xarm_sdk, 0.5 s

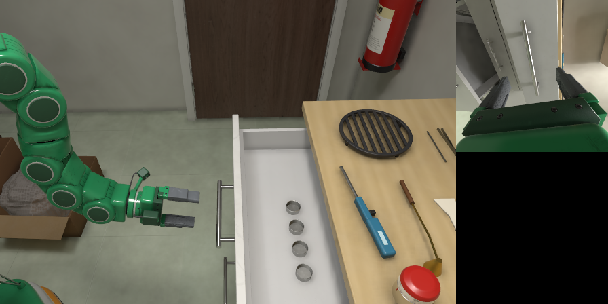R 375 599 51, 69 70 -21, 14 15 98, 94. Camera 817 298 769, -51 50 -70, 71 70 -2
arm.set_servo_cartesian([374.6, 598.9, 50.6, 101.9, 0.1, 135.3])
arm.set_gripper_position(850)

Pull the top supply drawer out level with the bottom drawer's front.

arm.set_servo_cartesian([363.1, 586.8, 54.4, 101.6, 0.1, 135.1])
